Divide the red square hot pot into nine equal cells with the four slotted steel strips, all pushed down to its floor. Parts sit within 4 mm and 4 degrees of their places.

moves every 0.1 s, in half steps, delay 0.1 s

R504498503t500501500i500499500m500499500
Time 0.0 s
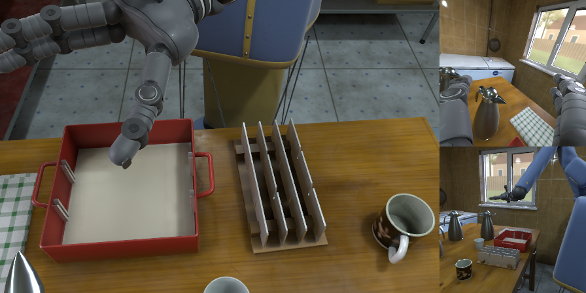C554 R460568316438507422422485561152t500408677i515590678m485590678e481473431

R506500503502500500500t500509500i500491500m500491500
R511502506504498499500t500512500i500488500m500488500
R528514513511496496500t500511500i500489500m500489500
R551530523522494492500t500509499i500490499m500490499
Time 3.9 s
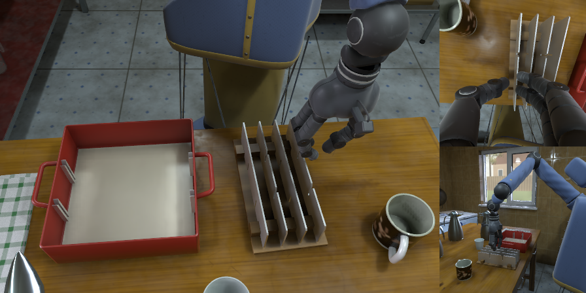C554 R549642354494600499401494489012t500482677i515516678m485516678e462502387

R489518496
R485530493502500498500
R487542494e494524479
R492546497
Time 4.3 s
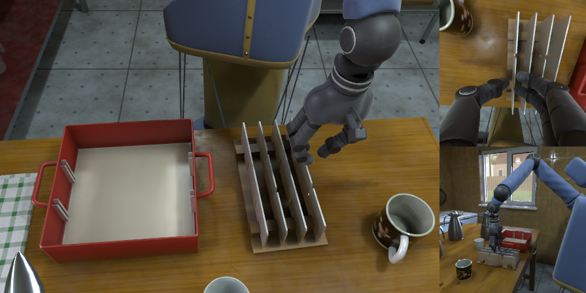C554 R546647352494600500401494489012t500482677i515516678m485516678e461506384

R498544500
R502536502
R502522502
R502512502
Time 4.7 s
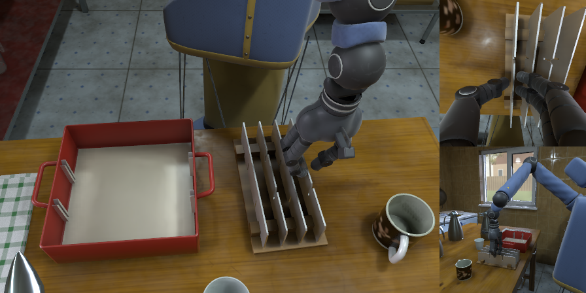C554 R546655352494600500401494489012t500482677i515516678m485516678e462509381

hold
hold
hold
R500500502t500505500i500496500m500496500
R500504502
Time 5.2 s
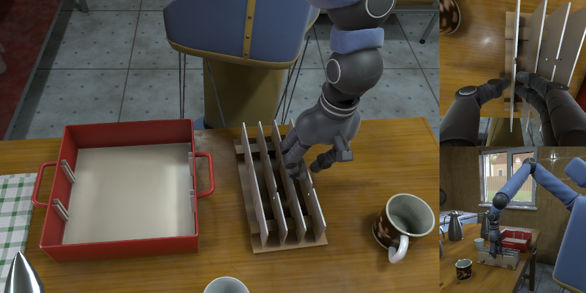C554 R546657352494600500401494489012t500482677i515516678m485516678e462510380

R502506500t500505500i500496500m500495500
R502504500t500505500i500496500m500495500
R502502502t500505500i500496500m500496500
Rt500501500i500496500m500499500
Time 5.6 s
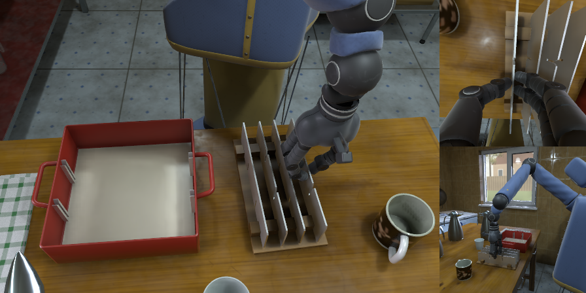C554 R546658352494600500401494489002t500487677i515512678m485512678e462511380

Rt500505498i500497499m500496499
Rt500513493i500491495m500489495
Rt500522488i500485492m500483492
Rt500523487i500484492m500482491
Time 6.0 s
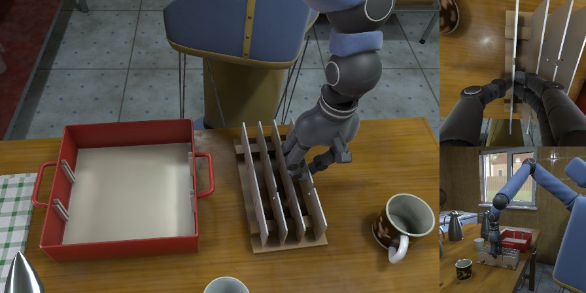C554 R546658352494600500401494489000t500490676i515510677m485510678e462511380

R502488500t500522488i500483493
R502474502
R502446502
R500422502i500484492
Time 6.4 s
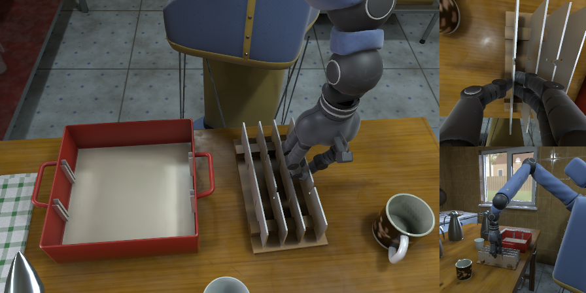C554 R546655352494600500401494489000t500490676i515509677m485510678e461508382

R500402500
R494404499500504500500e484452544
R476422496500514502500
R455446492500526502500
